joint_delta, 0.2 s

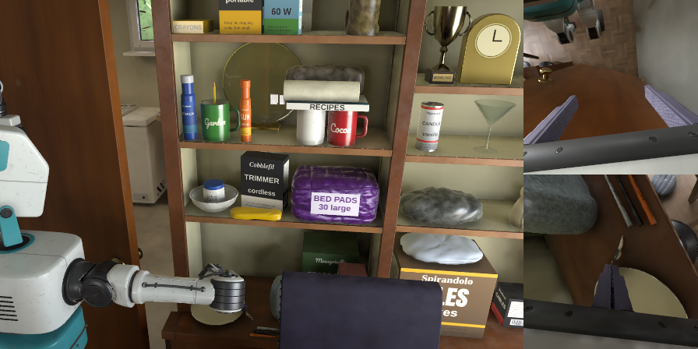R joints -3 89 -25 114 38 -53 -2, 440 -523 45, 48 -31 -82, -62 55 -57, 2. L joints 162 20 -140 59 -30 115 -157, 406 241 562, 0 0 -100, 0 100 0, 128. Torso joints 307. Camera -782 -738 1047, 92 11 -37, 12 -99 0

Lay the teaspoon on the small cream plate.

R492597414530421662540498 L499498501493500504498500 T498
